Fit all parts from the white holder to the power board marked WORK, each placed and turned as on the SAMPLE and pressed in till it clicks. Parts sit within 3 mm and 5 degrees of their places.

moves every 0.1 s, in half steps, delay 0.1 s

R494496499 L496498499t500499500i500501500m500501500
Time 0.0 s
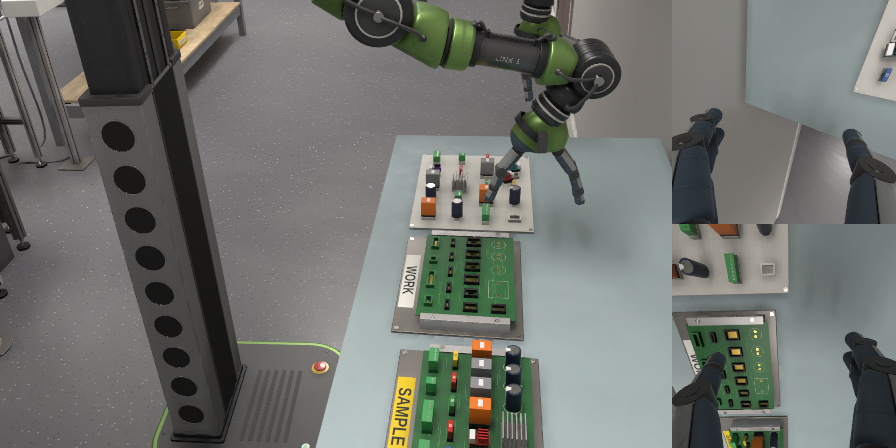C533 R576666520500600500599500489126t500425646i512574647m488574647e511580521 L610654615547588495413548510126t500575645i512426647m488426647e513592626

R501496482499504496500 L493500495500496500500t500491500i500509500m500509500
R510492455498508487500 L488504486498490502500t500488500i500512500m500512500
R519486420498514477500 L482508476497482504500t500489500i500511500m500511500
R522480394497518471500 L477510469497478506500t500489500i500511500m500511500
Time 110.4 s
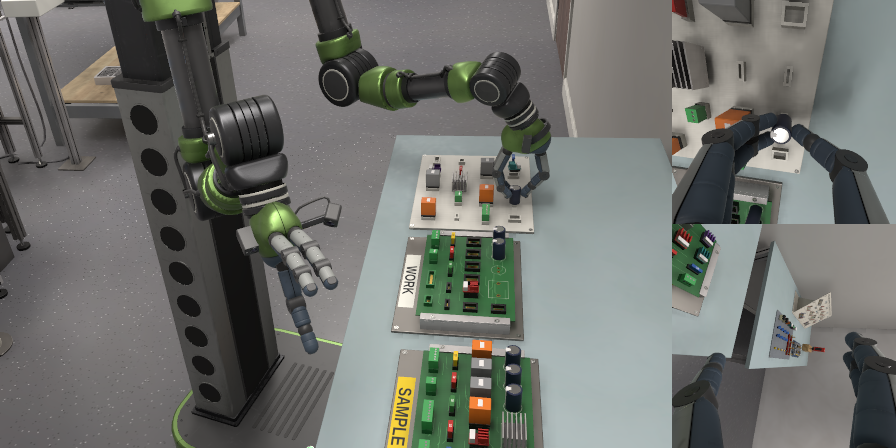C533 R487632408537541416516409462126t500425646i512574647m488574647e443646511 L578687559491600502598509482015t500516646i512484647m488484647e498645615

Lt500492497i500505498m500503498
Lt500491497i500506498m500504498
L498496502t500493498i500505499m500504499
L498490502i500506498
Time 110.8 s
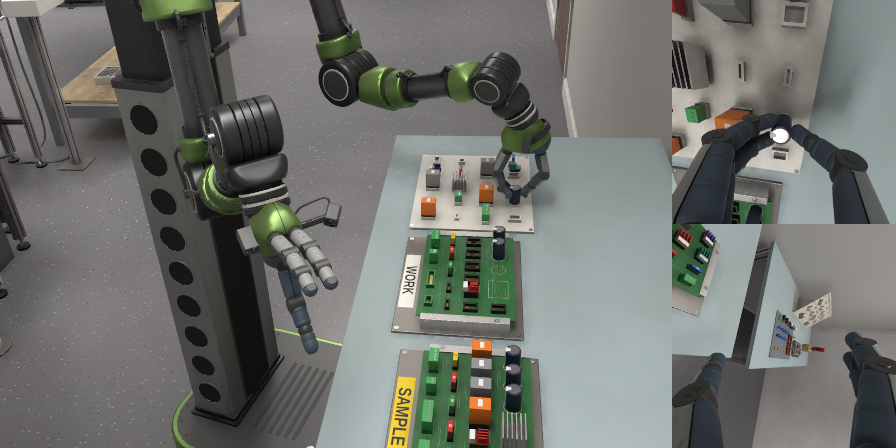C533 R487632408537541416516409462126t500425646i512574647m488574647e443646511 L578687559491600502598509482014t500515645i512484647m488484646e498645615

L498480502m500505498
L500470502
L494462489
L487460463
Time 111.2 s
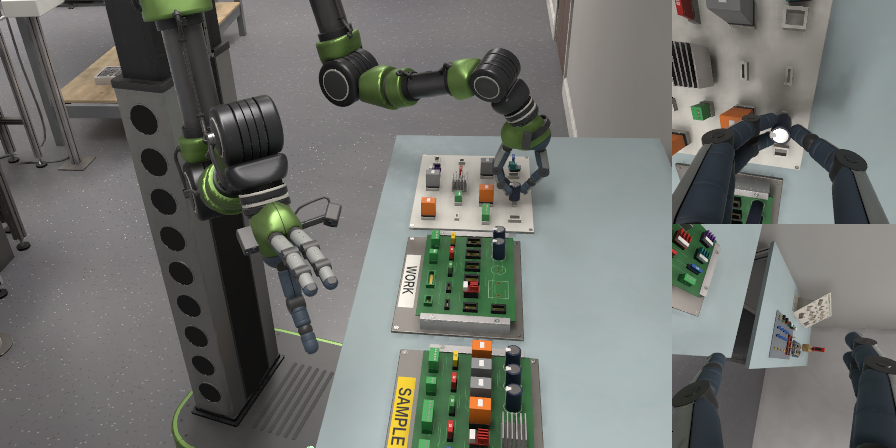C533 R487632408537541416516409462126t500425646i512574647m488574647e443646511 L577683559492600502598509482014t500515645i512485647m488484646e499644614

L478462433t500493497
L470466407
L465472394i500507498
L464474388
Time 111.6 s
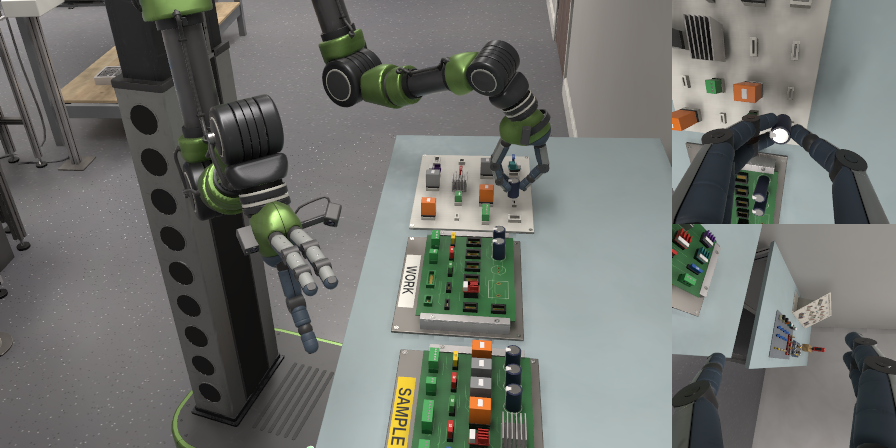C533 R487632408537541416516409462126t500425646i512574647m488574647e443646511 L574678550492600502598509482014t500515645i512485647m488484646e501643609

L462474385m500506498
L464472386
L462472387t500493497
L462474387
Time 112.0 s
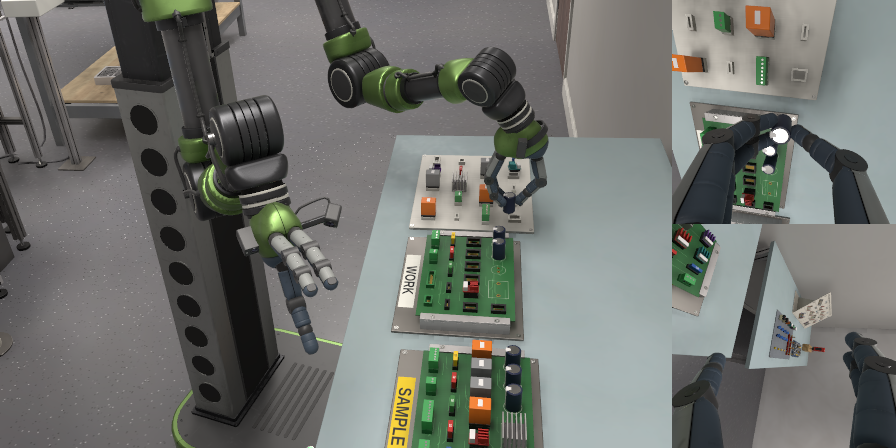C533 R487632408537541416516409462126t500425646i512574647m488574647e443646511 L568674529492600502598509482013t500515645i512485647m488484646e504639598

L462484387t500492497
L464500389i500508497
L470524409
L479546437
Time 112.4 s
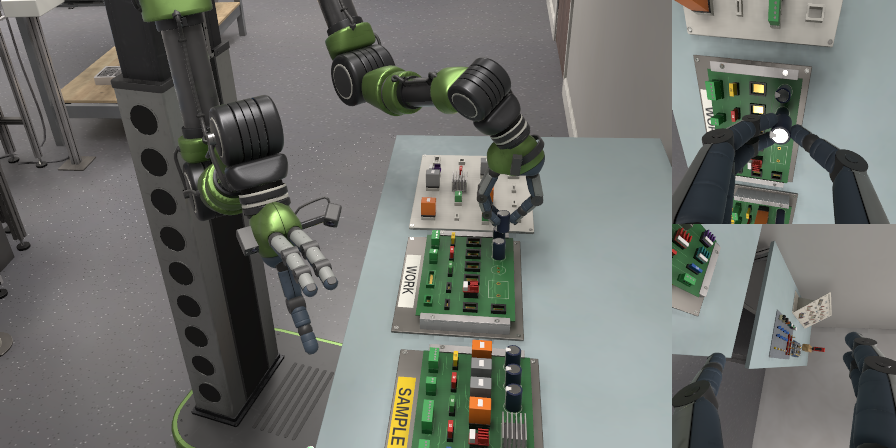C533 R487632408537541416516409462126t500425646i512574647m488574647e443646511 L561672507491600502598509482013t500515645i512485647m488484646e506630582

L487550469
L494540491
L498520500
hold
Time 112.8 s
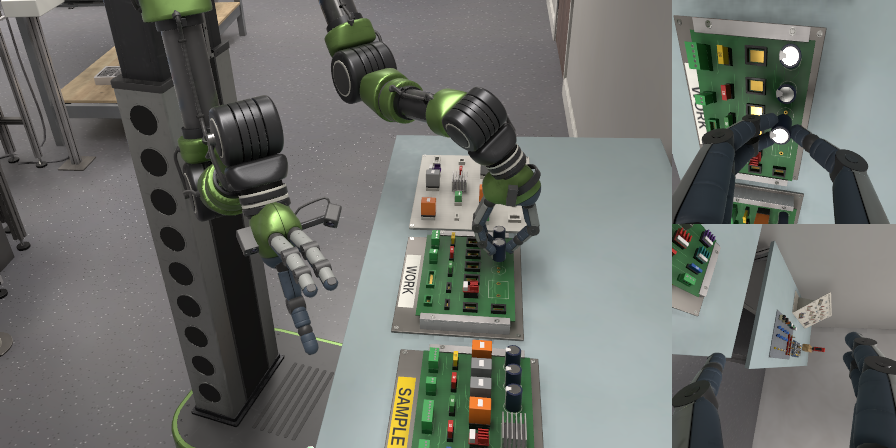C533 R487632408537541416516409462126t500425646i512574647m488574647e443646511 L559679501491600502598509482013t500515645i512485647m488484646e506628579

hold
hold
L500506502500498502500t500490497i500509497m500508497
L502512502499496504500t500484493i500514494m500514495
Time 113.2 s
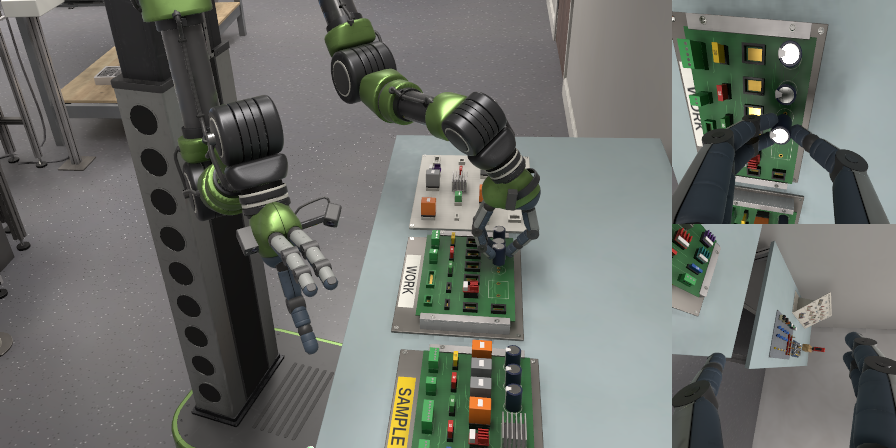C533 R487632408537541416516409462126t500425646i512574647m488574647e443646511 L559680501491600502598509482013t500515645i512485647m488484646e506629579

L502514502499496504500t500481491i500517493m500516494
L501510504t500481491
hold
L499502504
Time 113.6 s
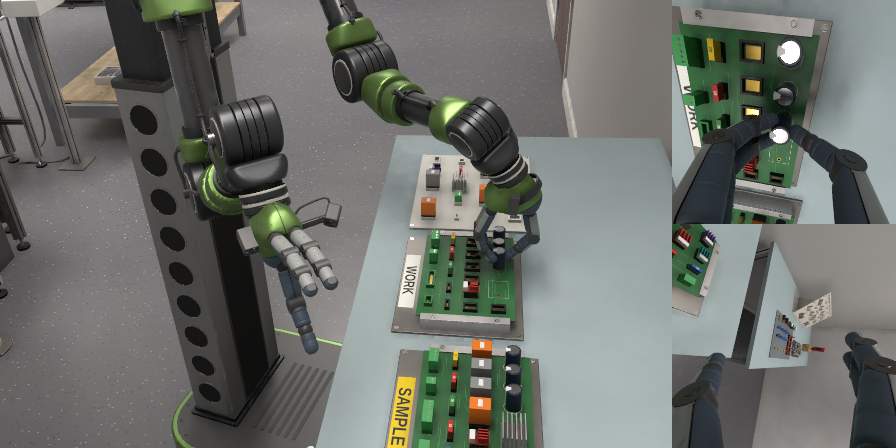C533 R487632408537541416516409462126t500425646i512574647m488574647e443646511 L559682501489599502598511484012t500514645i512485646m488485646e506628579

hold
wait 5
L497500504500498498500
L497502504
L497504504
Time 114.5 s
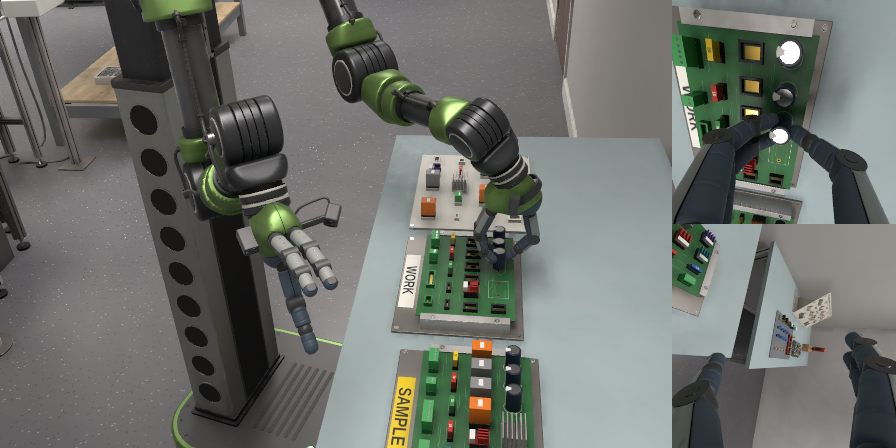C533 R487632408537541416516409462126t500425646i512574647m488574647e443646511 L559683501490599501598510484012t500514645i512485646m488485646e506628579

L497508504
L497512504
L497518506
L497526506
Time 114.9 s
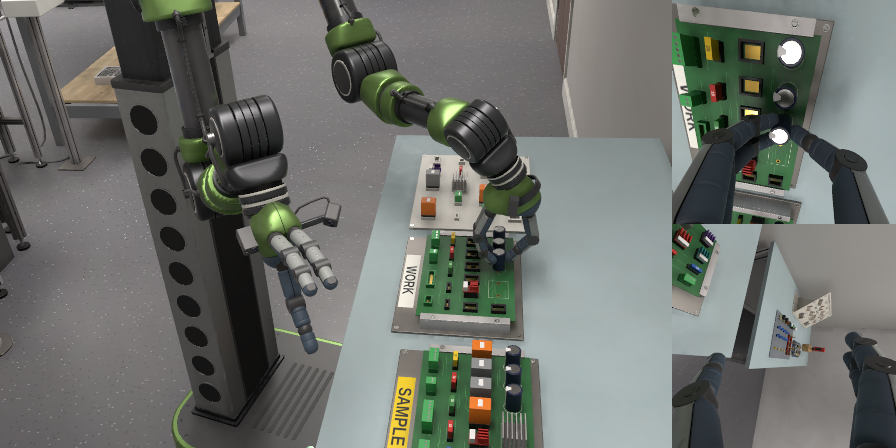C533 R487632408537541416516409462126t500425646i512574647m488574647e443646511 L559683501490600501598510485011t500513644i512485646m488485646e506628579

L497532508
L497530508i500517493m500516493
L495526507t500481491i500516494m500515494
L495526507502500500500
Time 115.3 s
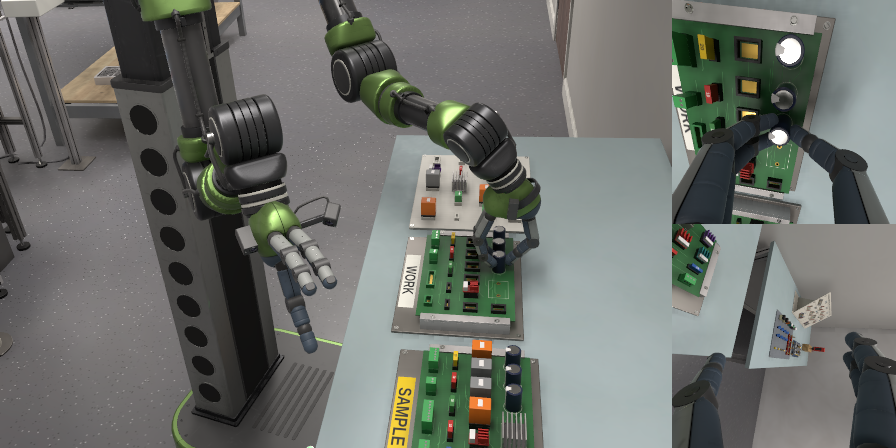C533 R486632408537541416516409462126t500425646i512574647m488574647e443646511 L559685501491600501598509485011t500513644i512485646m488485645e506628579

hold
hold
L495510505
L495496503
L497494504
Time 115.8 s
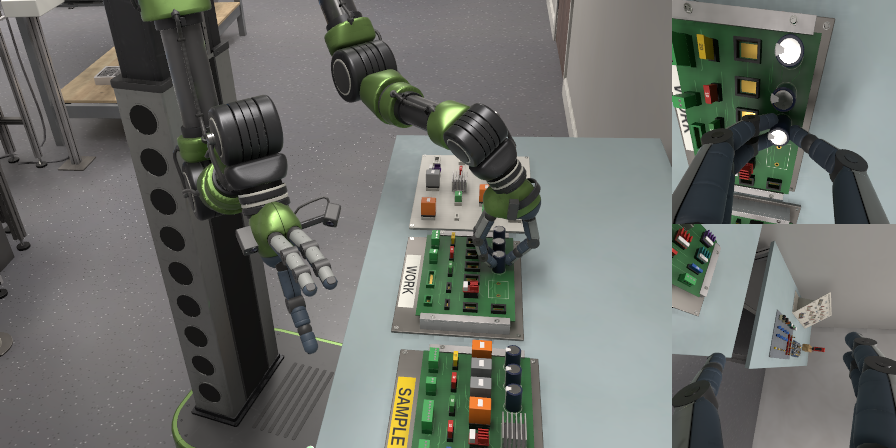C533 R487632408537541416516409462126t500425646i512574647m488574647e443646511 L559685501491600501598509485011t500513643i512485646m488484646e506628579

L497494504
hold
L495494503
hold
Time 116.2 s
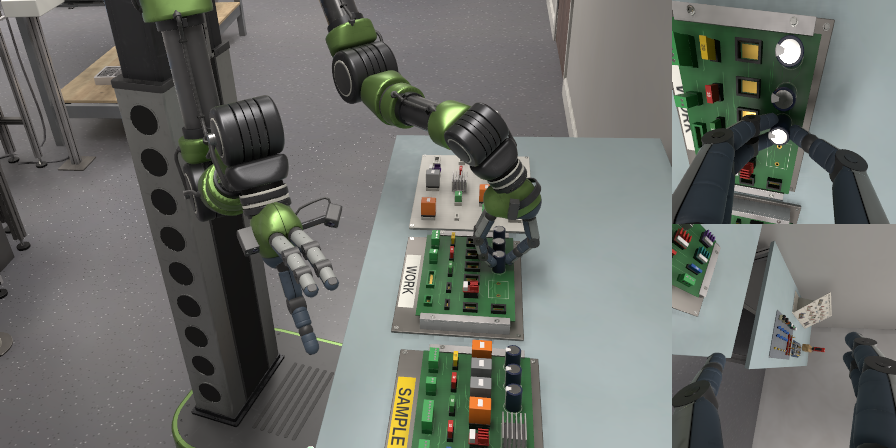C533 R487632408537541416516409462126t500425646i512574647m488574647e443646511 L559684501491600502598510485011t500513644i512485646m488484646e506628579

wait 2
L497500504
L497504504t500486494i500513495m500512496
Lt500495498i500504499m500504499
Lt500501500i500499500m500499500
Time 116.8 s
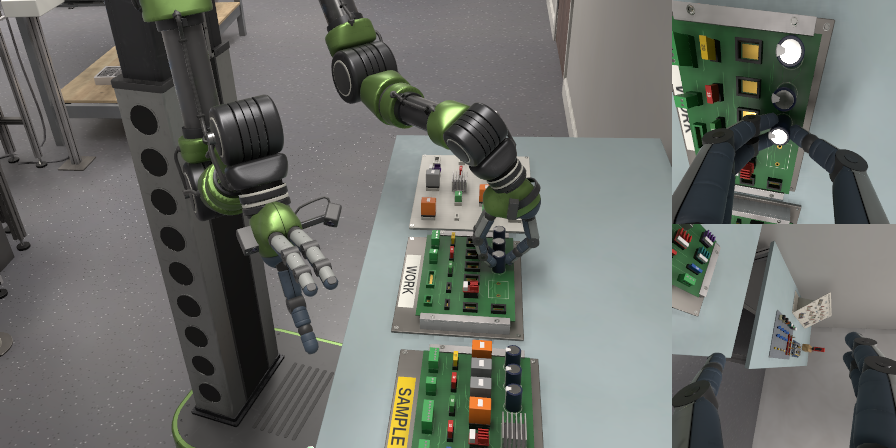C533 R487632408537541416516409462126t500425646i512574647m488574647e443646511 L559684501491600502598509485012t500513644i512485647m488484646e506628579

Lt500502500i500498500m500498500
L495502503
L495494503
L498482502
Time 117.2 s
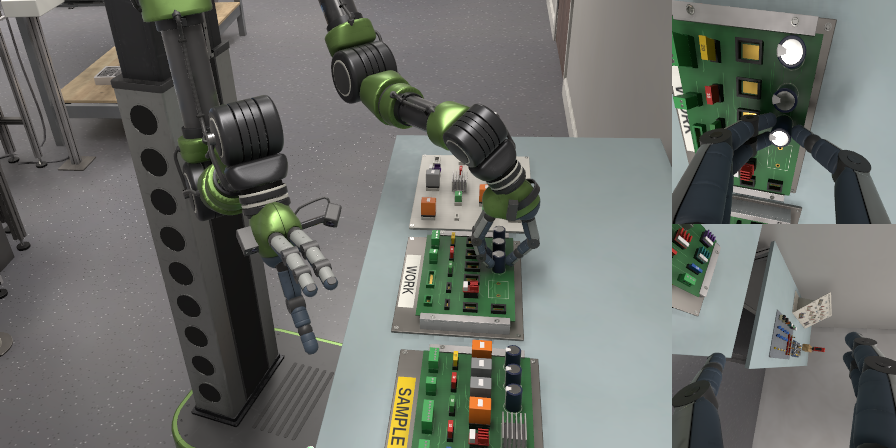C533 R487632408537541416516409462126t500425646i512574647m488574647e443646511 L559685501491600502598510485017t500516644i512483647m488482646e506628579

L498468502t500498500m500501500
L499454504t500498499
L499436516t500497499
L502426535t500502499i500495500m500497500
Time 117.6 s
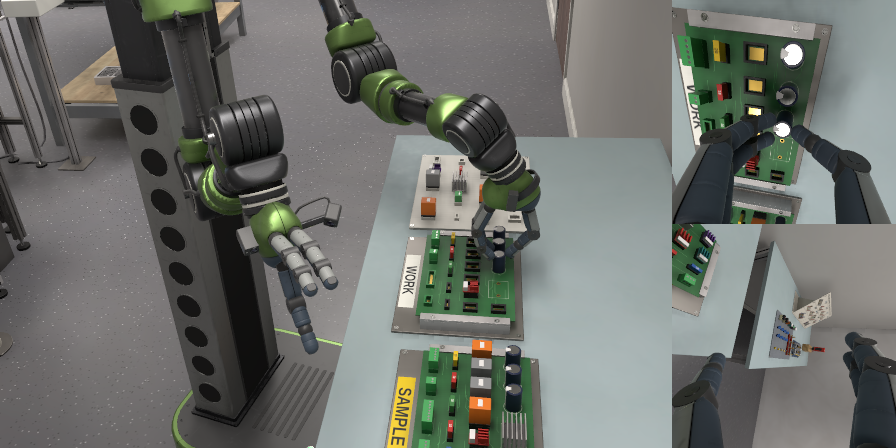C533 R487632408537541416516409462126t500425646i512574647m488574647e443646511 L559679501491600502598510485016t500516644i512483647m488483646e506628579

L505436570t500508501i500492500m500493500
L510458601500502498500t500509501
L512484624t500507501i500496500
L512502632500502498500t500504501
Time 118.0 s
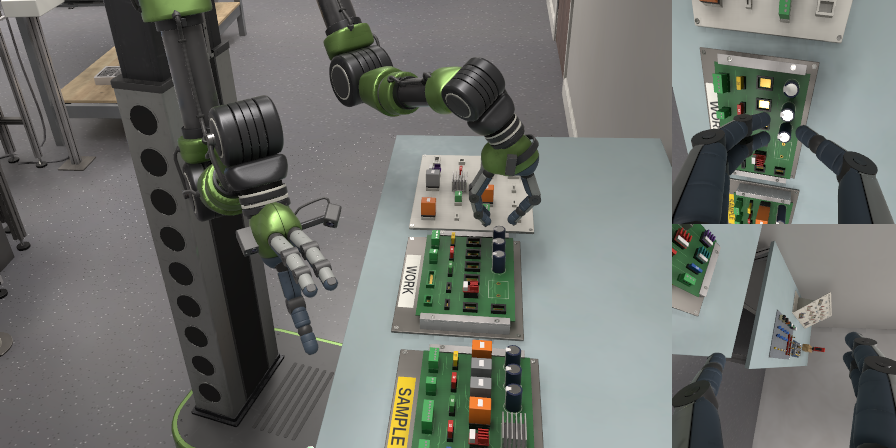C533 R487632408537541416516409462126t500425646i512574647m488574647e443646511 L560669516492600501598508484030t500523645i512476647m488477646e504635589

L510512634
L510514632500500498500
L510514632500502498500
L512514632
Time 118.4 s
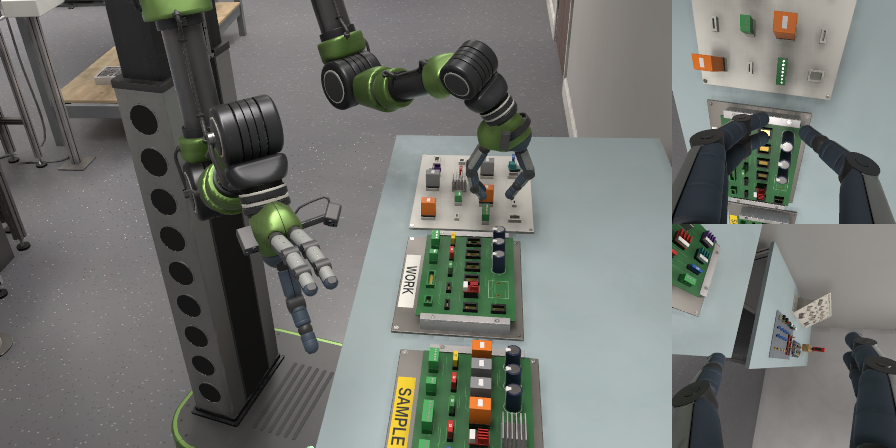C533 R487632408537541416516409462126t500425646i512574647m488574647e443646511 L562671536493600501598507484033t500525645i512476647m488476646e500641601

L512514632500502498500
L512514632
L512514632
L512516632500502498500
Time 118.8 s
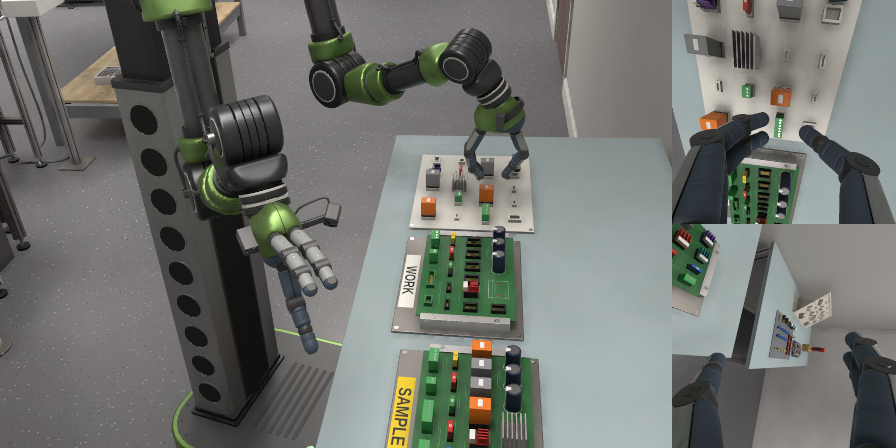C533 R487632408537541416516409462126t500425646i512574647m488574647e443646511 L565674558494600501598506483033t500525645i512476647m488476646e493646616

L512516632501502496500
L511518628
L508520611
L506522587500500498500
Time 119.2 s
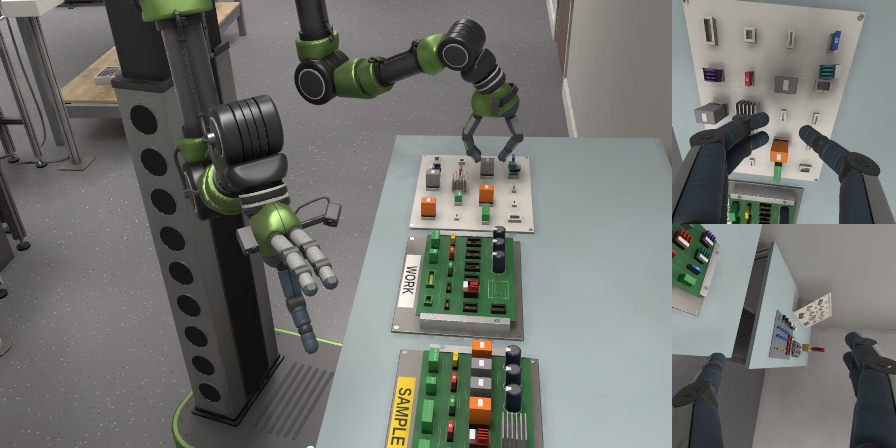C533 R487632408537541416516409462126t500425646i512574647m488574647e443646511 L568677583495600501598505482033t500525645i512476647m488476646e483648628

L502520553
L501518527
hold
hold
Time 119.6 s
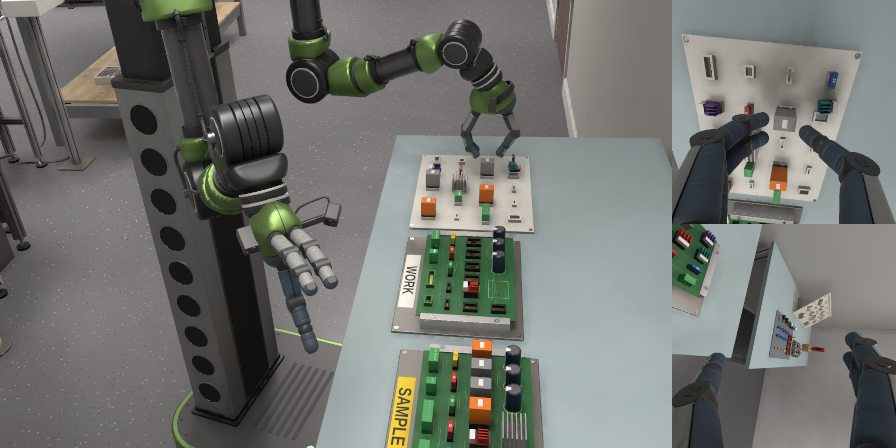C533 R487632408537541416516409462126t500425646i512574647m488574647e443646511 L568681590496600500598504482033t500525645i512476647m488476646e479648630

hold
hold
L498510500
L498520500
L498526500
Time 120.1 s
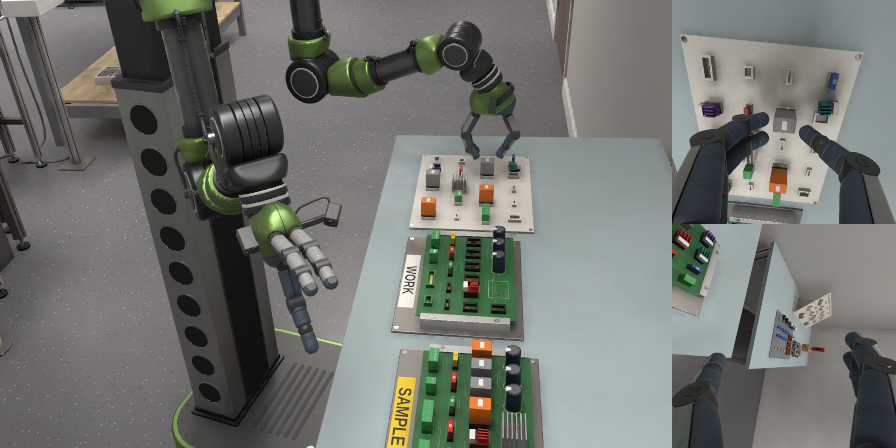C533 R487632408537541416516409462126t500425646i512574647m488574647e443646511 L568682589496600501598505482033t500525645i512476647m488476646e479648630

L500522500
L500516502
L500508502
hold
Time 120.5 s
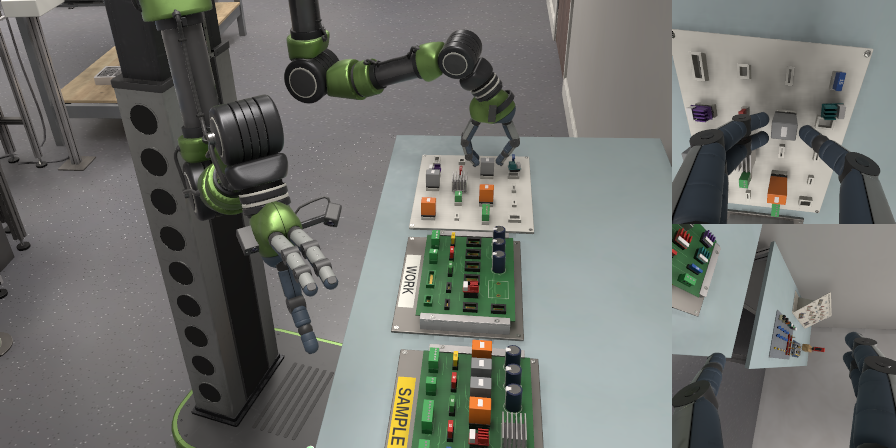C533 R487632408537541416516409462126t500425646i512574647m488574647e443646511 L568685589496600501598505482033t500525645i512476647m488476646e479648630

L498500502
Lt500496500i500504500m500503500
Lt500495500i500505500m500504500
Lt500495500i500505500
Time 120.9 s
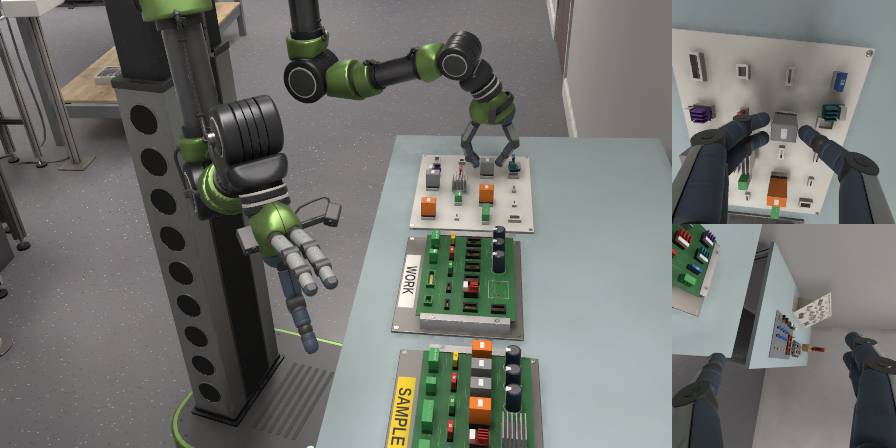C533 R487632408537541416516409462126t500425646i512574647m488574647e443646511 L568686589496600501598504482028t500523645i512478647m488478646e478648630

Lt500495500i500505500m500504500
Lt500498499i500502499m500501500
Lt500495498i500504498m500503499
Lt500492497i500506498m500505498
Li500507498m500506498
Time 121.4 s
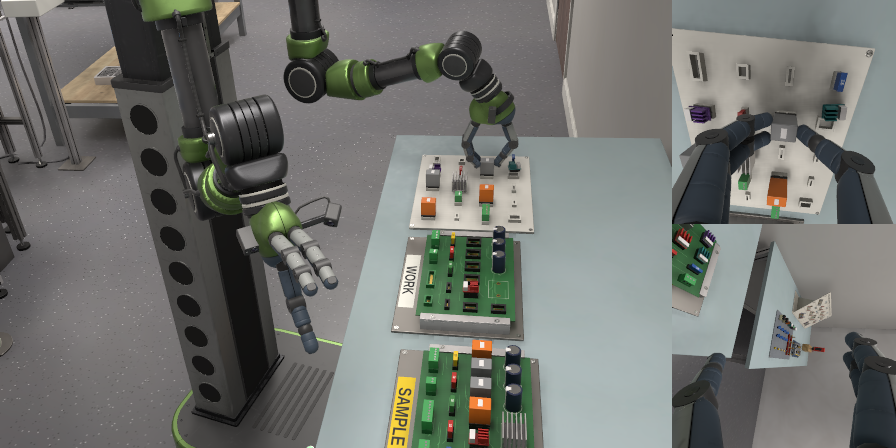C533 R487632408537541416516409462126t500425646i512574647m488574647e443646511 L568686589496600501598504482025t500521645i512480646m488479646e478648630

Lt500492497
L500494502
L500486502t500492498
L500474502
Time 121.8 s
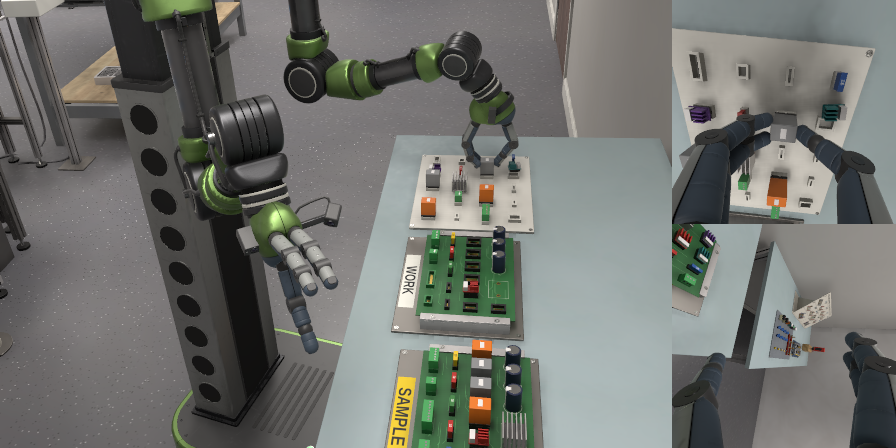C533 R487632408537541416516409462126t500425646i512574647m488574647e443646511 L568686589496600501598504482024t500520645i512480646m488480646e478648630

L498464498
L493450482
L487442459
L479450427
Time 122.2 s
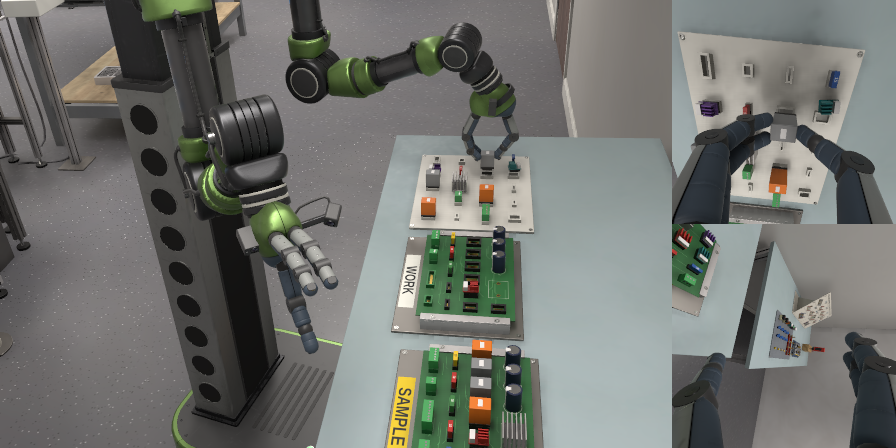C533 R487632408537541416516409462126t500425646i512574647m488574647e443646511 L568680588496600501598504482024t500520645i512480646m488480646e480648630

L474468400
L471486383
L468494374
L468498374
